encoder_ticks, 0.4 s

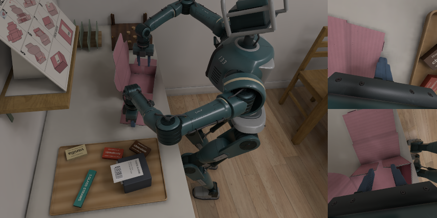R joints 102 41 -110 93 100 -78 -43, 490 -207 82, -3 1 -100, -100 -3 3, 45. L joints 87 37 -102 94 84 -80 59, 480 183 13, 0 7 -100, -2 100 7, 0. Torso joints 334. Base. Camera 309 908 953, 3 -67 -74, -99 -11 6
3204,2518,794,3106,3185,1161,1562,45,3037,2474,888,3119,3005,1140,2720,0,334,0,0,2048

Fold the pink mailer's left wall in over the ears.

3184,2518,782,3105,3177,1177,1561,47,3053,2466,906,3124,3026,1121,2723,0,333,0,0,2048
